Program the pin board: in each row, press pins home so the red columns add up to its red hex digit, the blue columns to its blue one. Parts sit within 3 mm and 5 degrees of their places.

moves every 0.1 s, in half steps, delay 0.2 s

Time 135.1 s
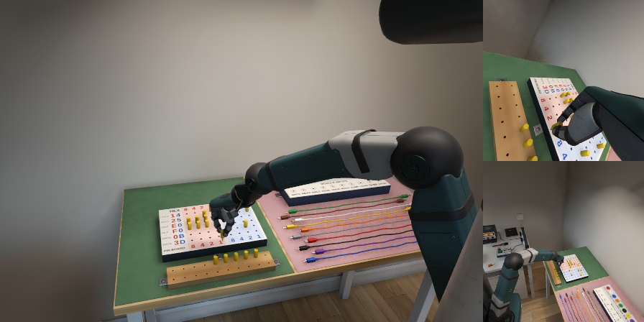C526 R495646441500600500430500571000t515535624i516557625m507544566e574553368

R566500578500518500500
R557506569500516500500m500501498
R550512558500514500500
R536520543501510499500
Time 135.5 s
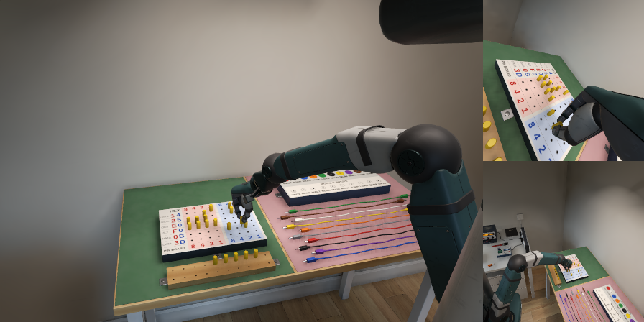C526 R509647457500600500441500580000t515535624i516557625m507544564e576555374

R524526527501506499500
R513522515
R505514506
hold
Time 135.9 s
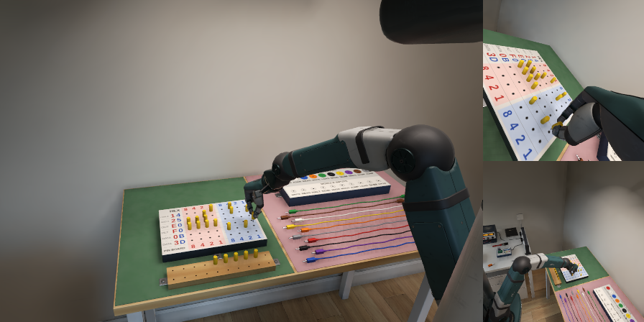C526 R515651465500600500446500584000t515535624i516557625m507545563e576557378

R501502499
hold
hold
R497506500500500500500
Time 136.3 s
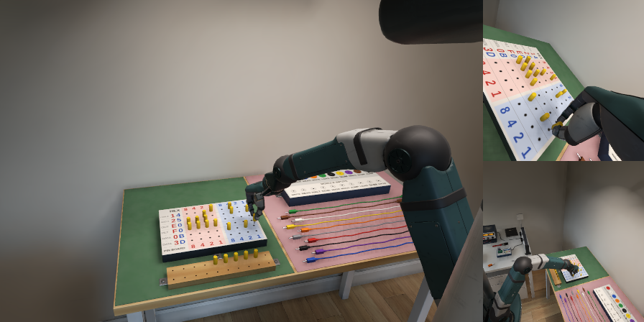C526 R516653465500600500446500584000t515535624i516557625m507545563e576557378

R497512500
R499514499
R500514497
R501516499
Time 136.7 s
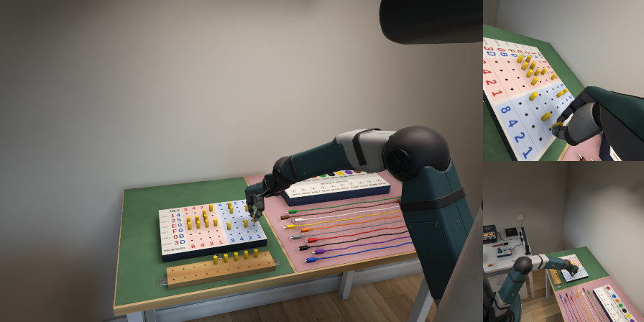C526 R515654465500600500446500584000t515535624i516557625m507545563e576558379

R501518499
hold
hold
hold
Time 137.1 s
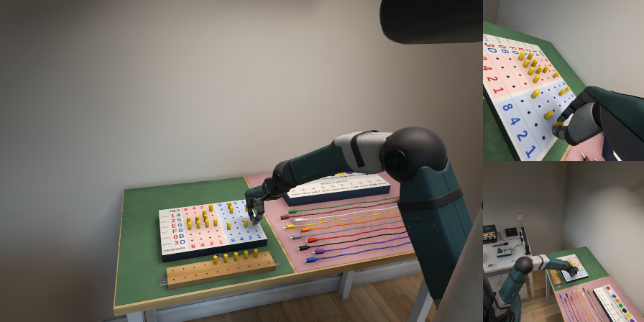C526 R515656465500600500446500584000t515536624i516557625m507545563e575558379

R500504500t501506498i501493498
R501500499t500499500i500499500
R501498499t500498500i500502500
R501494499t500496500i499504500
R502484496t500496500i499504500
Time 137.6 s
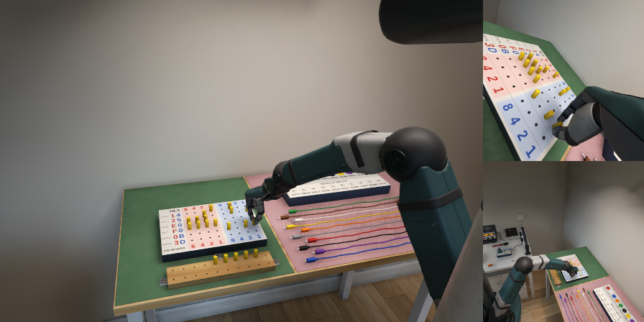C526 R515656465500600500446500584003t515534624i516559626m507545563e575558379

R505474493t500498500i500503500
R512476489
R518486487t500499500i500502499m500499503
R513498488m500499504
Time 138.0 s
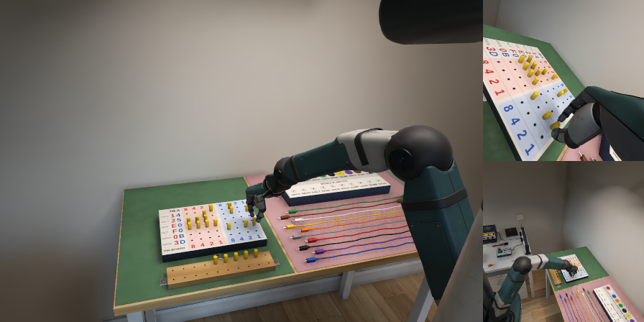C526 R516652464500600500446500584008t515531624i515562626m507545563e576557378

R507508493t500498501i499502500m500497506
R503522497m499500507
R503532500m499501505
R503540497m500501504
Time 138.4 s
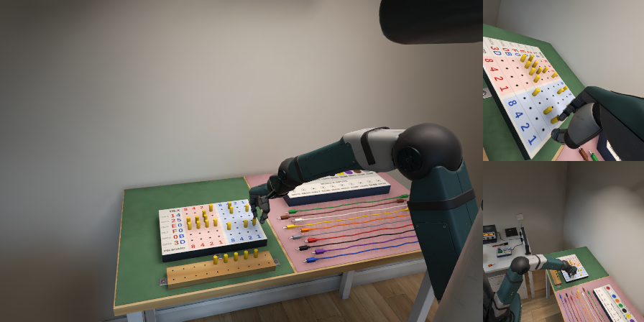C526 R518653462500600501446499584009t515529624i515564625m507542569e578555375

R503542497i500501501m500500502
R504542496m500500502
R504542496493500495500i500503502
Ri499504502
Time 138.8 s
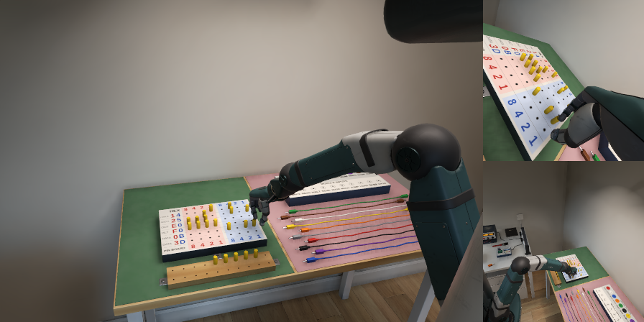C526 R518654462498600503446496584009t515529625i515562624m506543572e578556376

Ri499506503
R506538495
R506520495i499507503
R505500493i499508502
R496488490494498497500
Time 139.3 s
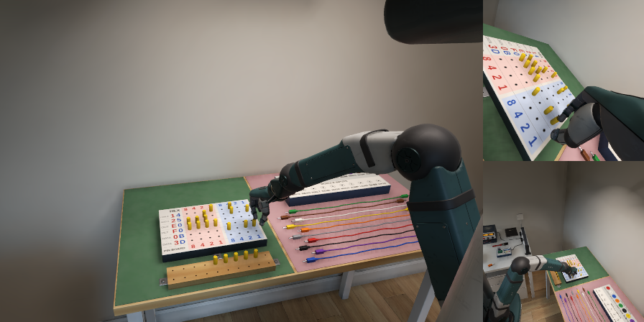C526 R518654462498600503446496584009t515529625i515562625m506544573e578556376

R487476482497496497500
R475476469499492499500i500498499
R464486457500490500500i500496499m500500501
R452494447500486500500
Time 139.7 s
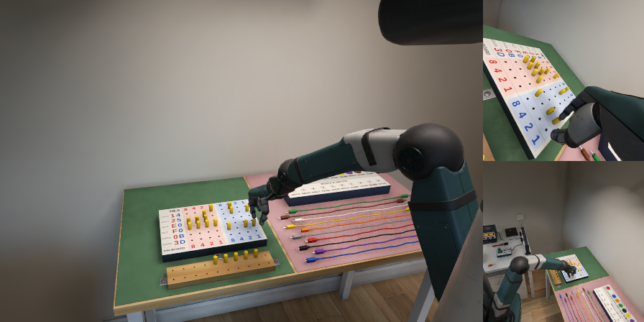C526 R517651459500600500444500583012t515529625i515569627m506544573e578554373

R445498436500484500500
R442500433500484500500
R442500433499484499500
R441500432499484499500
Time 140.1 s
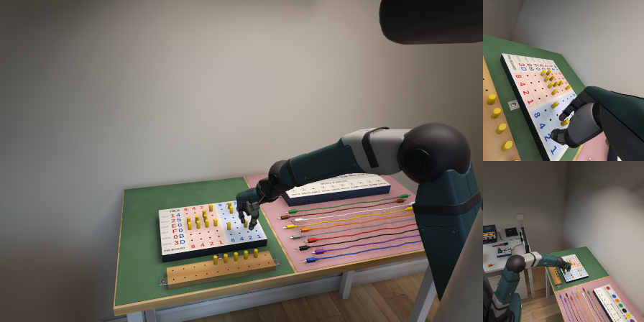C526 R506649447500600501435499576010t515529625i515565626m506544574e576553368

R442502433500484500500
R449508441500486500500
R457516450500488500500
R468530462500490500500
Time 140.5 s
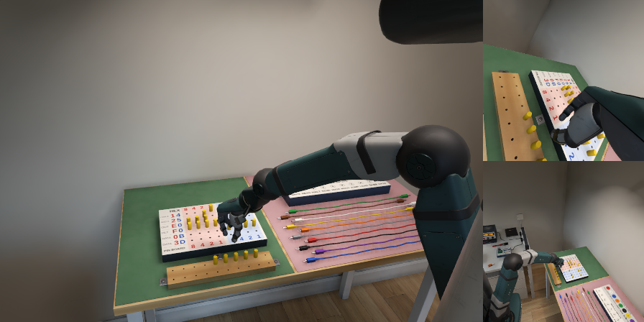C526 R494650433500600500426500568010t515529625i515565626m506544574e573552364

R479538473500494500500
R488536487
R496526496
R500516497
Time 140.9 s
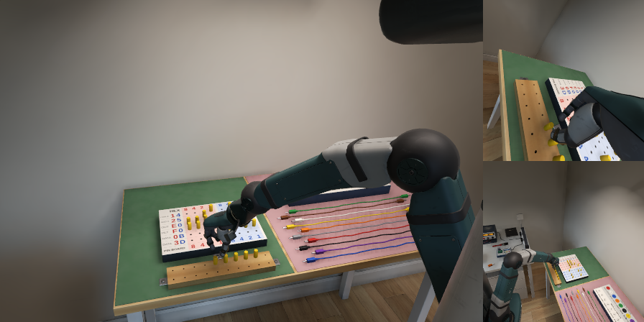C526 R488656426501600500422500563010t515529625i515565626m506544574e569554365

R499508499
hold
hold
hold
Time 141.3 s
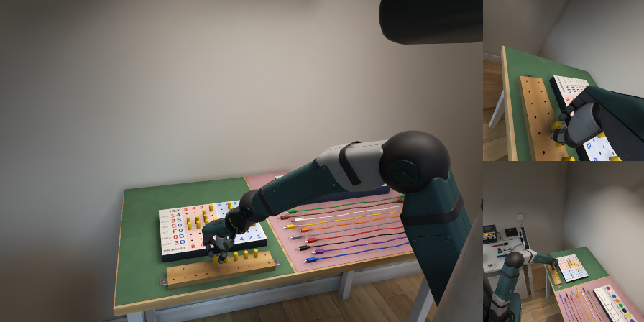C526 R488660426500600500422500563010t515529625i515565626m506544574e568555366

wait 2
R501502501t500506500i501493500
R501504501
R500504500t500506500i501492500
Rt500506500i501493500
Rt500502499i500496499
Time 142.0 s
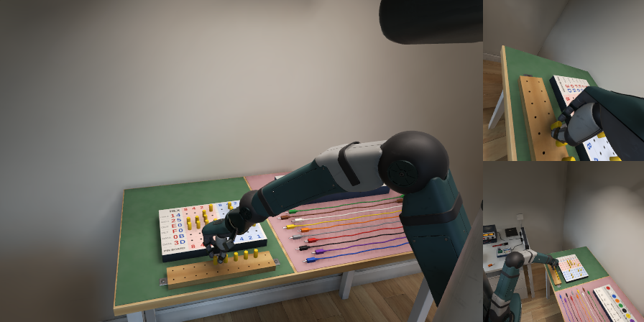C526 R488660426500600500422500563004t515533625i516560626m506544574e568555366

R501498499500500500500t501507498i501492497m500500499
R501492499t502512495i502487494m500500497
R500484500t502516495i503485494
R500470500t502515495m500500497
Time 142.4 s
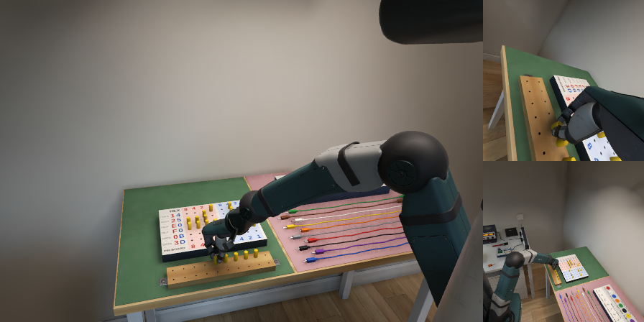C526 R488660426500600500422500563001t515534625i516557626m506544574e568555366

R500458503m500500497
R500456508m500500497
R495460518500502500500m500500497
R490470533500504500500
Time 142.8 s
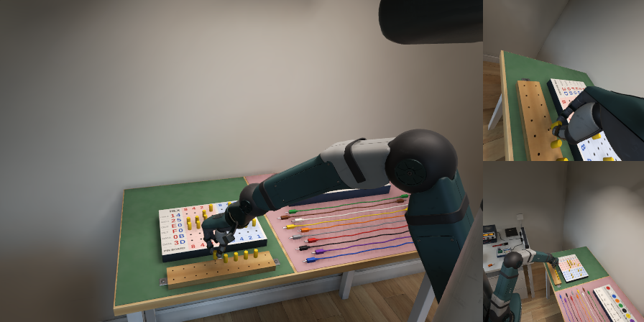C526 R488653426500600500422500563000t515536624i517557626m506544570e571553364

R489480548500506500500m500500497
R487490560500508500500
R484496566500508500500
R486504562500506500500m500500497
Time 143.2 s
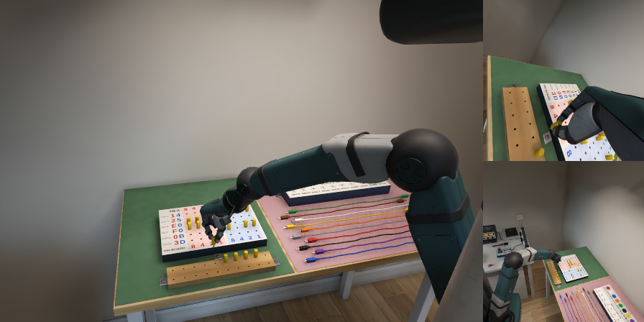C526 R486647435500600500425500566000t515536624i517557626m506544567e569555368

R490512552501506501500
R493520536
R496526525m500501499
R498524513
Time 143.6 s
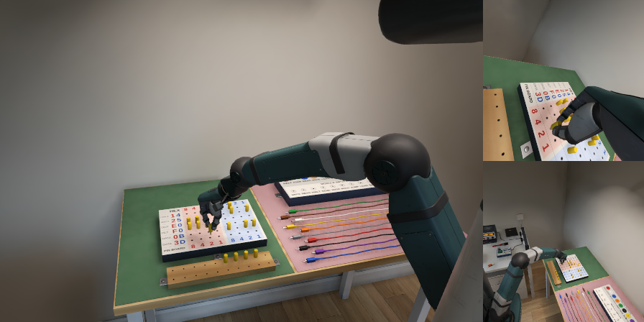C526 R483648446500600500428501569000t515536624i517557626m506544564e565560373

R501514504
hold
R500502500500500500500
hold
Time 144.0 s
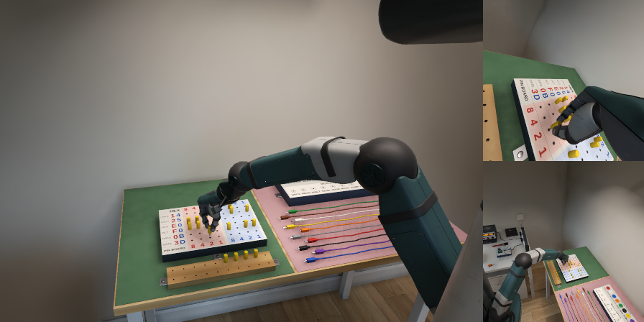C526 R482653449500600500428500569000t515536624i517557626m506545563e563562376

R500500500
hold
R501502501
R500508503t503514495
R500514503
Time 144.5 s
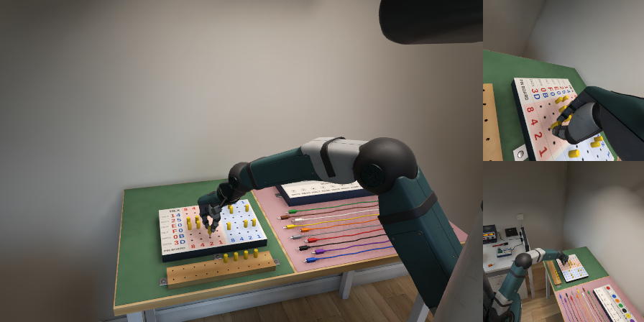C526 R482653449500600500428500569000t515536624i517557626m506545563e563562376

R500516500
R501516499
R501518499
hold
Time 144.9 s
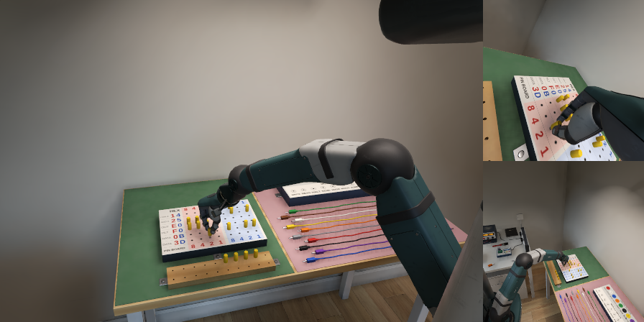C526 R482655450500600500428500569000t515536624i517557626m506545563e562563377

hold
hold
R501504499t501507498i500493498
R501500499t500501500i500499500
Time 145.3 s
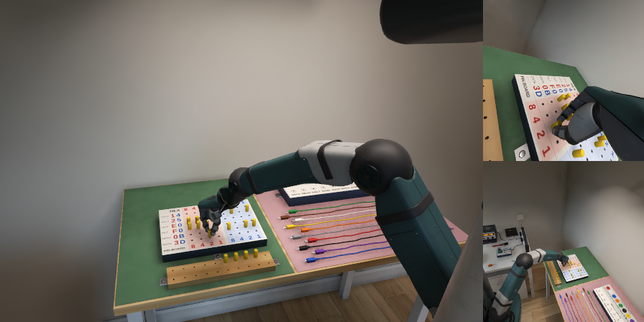C526 R482656450500600501428499569000t515536624i517557626m506545563e562564377

R501498499t500498500i500502500
R501494499t500496500i500504500
R503486497t500493500i499507499m500500502
R506478495m500500504
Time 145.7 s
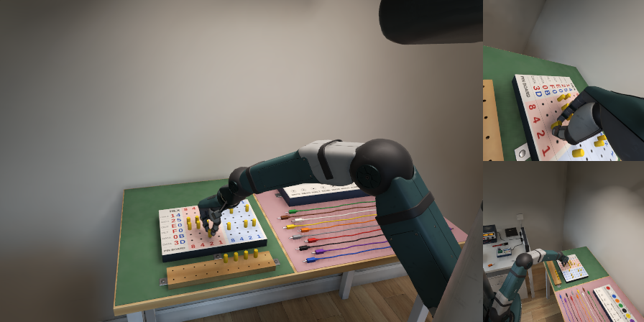C526 R482656449500600500428500569003t515534624i516559626m506545563e562563377

R513480491t500497500m500498505
R518486487500502500500i499501500m500499508
R515496489
R507506493m500500505
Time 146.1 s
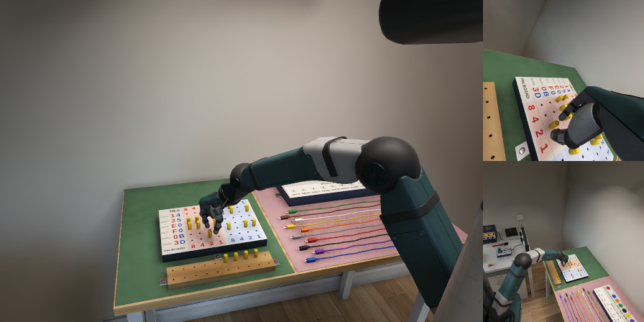C526 R484652448500600500428500570011t515529624i516565625m507544567e565560375

R503522497i500499500
R503532497
R506542497
R504550496m500500501
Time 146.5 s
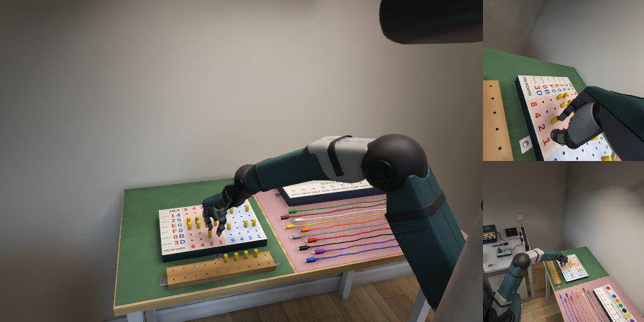C526 R486653447499600501429499570010t515529624i515564625m507543573e565560374

R504544496
hold
Ri500502502
Ri500503502
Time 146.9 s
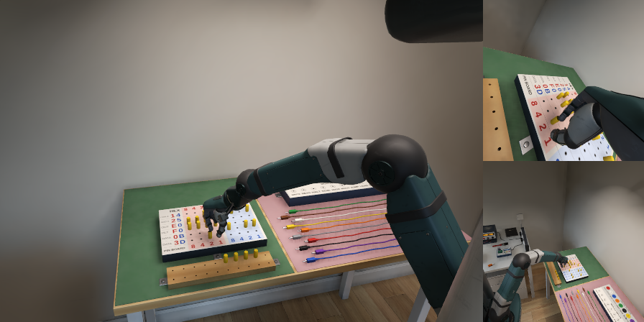C526 R486654447497600503429496570009t515529624i515563624m507543574e565560375

hold
R504530496i500504502
R504510496
R506494492
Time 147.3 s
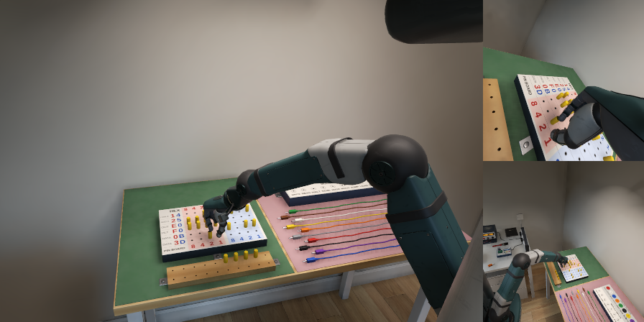C526 R486654447497600503429496570010t515529624i515563625m507543574e565560374

R509480483496498496500
R516474467
R524480452499496499500i500498499
R527494443500494500500
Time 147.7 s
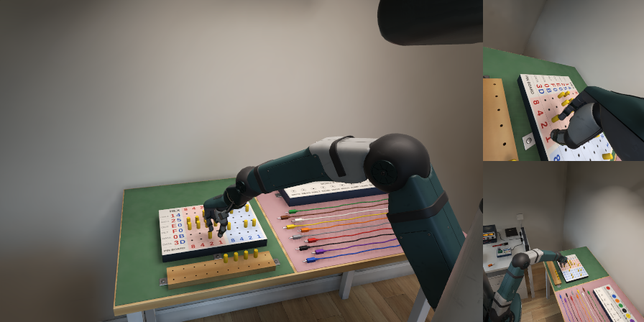C526 R487652445500600500428500570011t515529624i515567626m507543574e567559373

R527508440500494500500
R524522449
R516536464499498499500
R508538479499498499500
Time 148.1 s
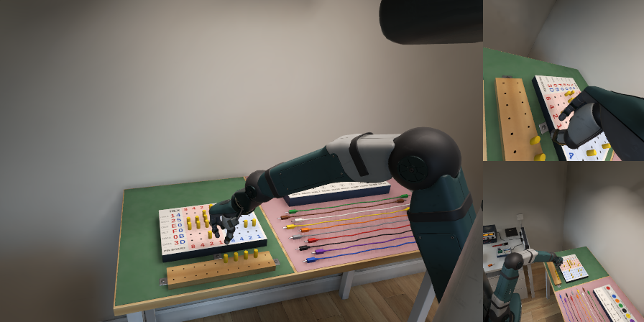C526 R493651432500600501426499567010t515529624i515565626m507543574e573552364

R503532492
R500522497
R500512500
R500506500
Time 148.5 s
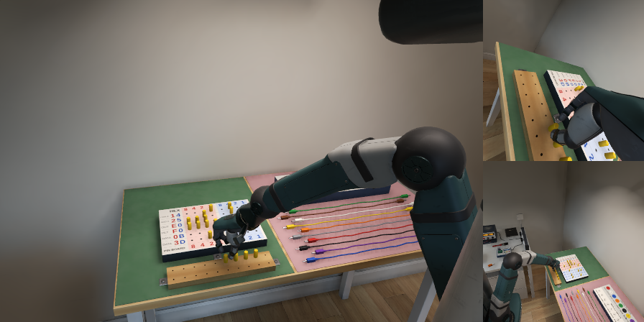C526 R495658428500600500425500566010t515529624i515565626m507543574e572553365

hold
hold
hold
hold
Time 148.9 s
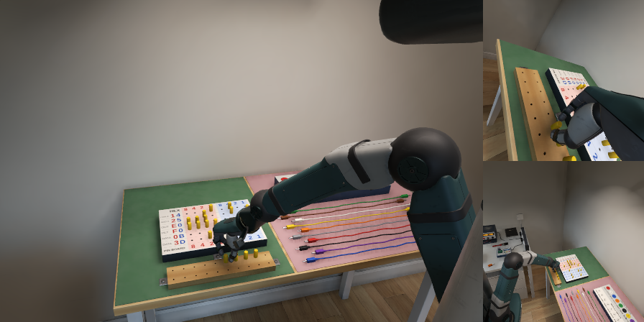C526 R495660428500600500425500566010t515529624i515565626m507543574e572553365

hold
R500502500t500504500i500495500
hold
R500502500t500504500i500494500
Rt500504500i501494500
Rt500504500i501494500
R500498500t500504500i501497500
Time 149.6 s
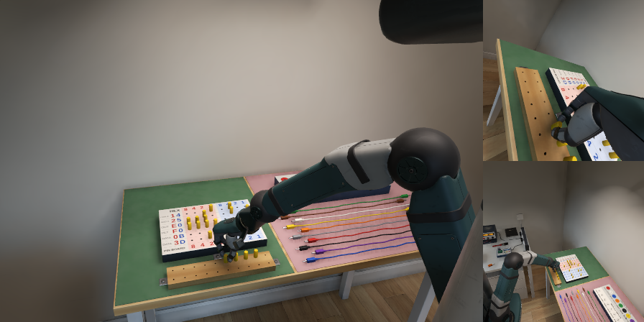C526 R495660428500600500425500566004t515533624i516559626m507543574e571554366

R501490499t500504499i501494498m500500499
R501482499t501509497i502489496m500500497
R500470500t501514495i502485494
R500460503t502514495m500500497
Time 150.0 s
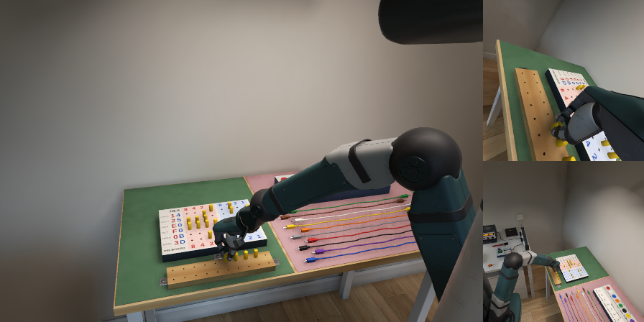C526 R495658428500600500425500566001t515534625i516556626m507543573e572553365

R498458510t502515495i502485494m500500497
R495460518500502500500m500500497
R491470532500504500500m500500497
R489480548500506500500
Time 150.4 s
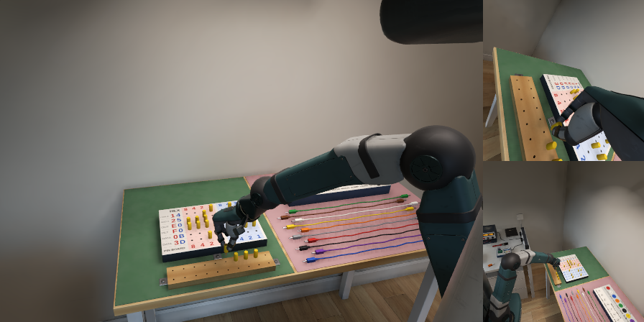C526 R494649430500600500425500567000t515535624i516556625m507543569e575551363

R484490560500506500500m500500497
R483498564500506500500
R486506562500506500500m500500497
R488510552501506501500
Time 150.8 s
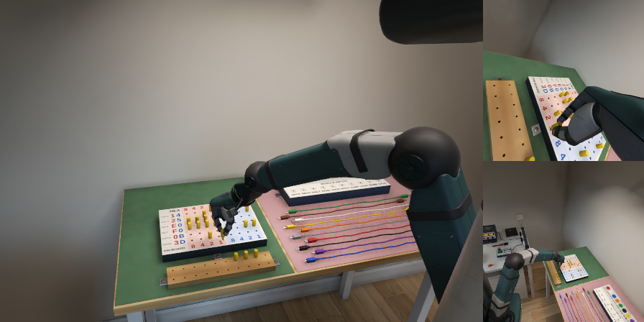C526 R492646440500600500428501569000t515535624i516556625m507544567e572554367

R491520538501504501500
R496526525m500501498
R498522513
R500514503
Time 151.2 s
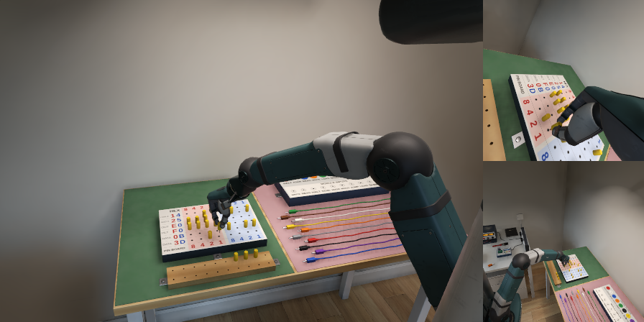C526 R489651451500600500431500572000t515535624i516556625m507544564e567560375

hold
hold
hold
R500506500
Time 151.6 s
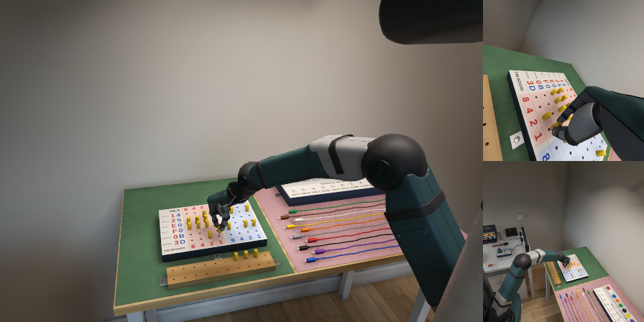C526 R489653451500600500431500572001t515535624i516556625m507545563e566560376

R499510501
R499514501
R500516500
R501518499
R503518500
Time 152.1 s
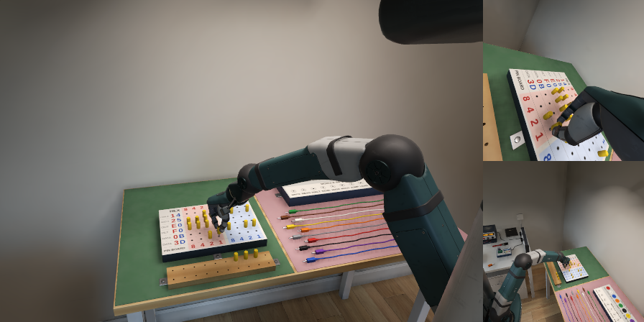C526 R489655451500600500431500572001t515535624i516556625m507545563e565561377

hold
hold
hold
R501504499t501508498i501493498
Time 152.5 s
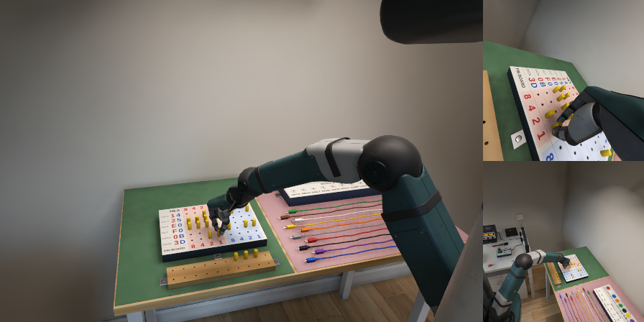C526 R489656451500600501431499572001t515535624i516556625m507545563e565562377

R501500499t501500500i500499500
R501498499t500498500i500502500
R501494499t500496500i500504500
R503484497t500494500i499507499m500500502
R506476495t500495500i499508499m500497504
